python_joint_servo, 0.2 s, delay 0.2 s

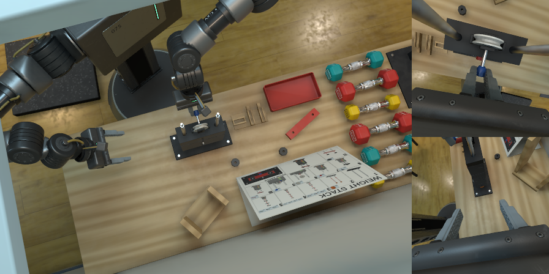R joints 134 77 -110 140 -55 22 -78, 389 -274 286, 26 59 -77, 91 -41 0, 72. L joints 127 0 -105 113 -61 14 1, 441 -25 247, 22 -10 -97, -42 -91 0, 16. Torso joints 698. Base. Camera 675 -189 1311, -14 12 -98, 65 76 0
right.servo_j([2.341, 1.339, -1.918, 2.449, -0.954, 0.376, -1.363])
right.gripper.move(0.072)
left.servo_j([2.215, -0.004, -1.836, 1.976, -1.069, 0.244, 0.018])
left.gripper.move(0.016)
torso.move(0.698)
base.move(0.000, 0.000, 0.000)

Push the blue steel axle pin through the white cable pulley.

right.servo_j([2.340, 1.338, -1.919, 2.448, -0.953, 0.375, -1.363])
left.servo_j([2.210, -0.011, -1.844, 1.948, -1.070, 0.247, -0.001])
left.gripper.move(0.000)
